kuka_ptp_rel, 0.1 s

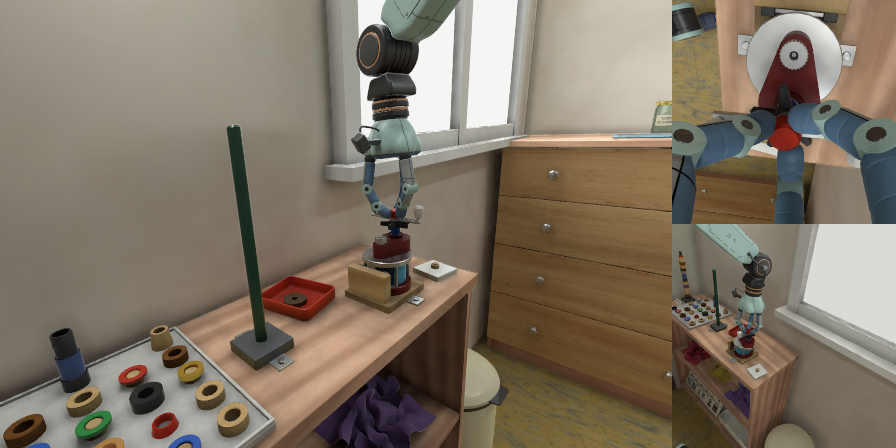R joints 29 24 95 8 57 14, 419 -233 145, -6 6 -100, 67 -74 -9, 14, tips 0 -15 145, 15 3 146, -10 11 145. Torso joints 194. Base. Camera 302 324 289, 37 -89 -28, -93 -37 -5

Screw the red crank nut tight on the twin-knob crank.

PTP_REL {A1 0.19, A2 -0.05, A3 0.13, A4 0.48, A5 -0.12, A6 3.58}
GRIP(16.1)
SET_index({index_x -1.5, index_y 2.0, index_z -0.1})
SET_middle({middle_x 0.0, middle_y -1.0, middle_z 0.0})
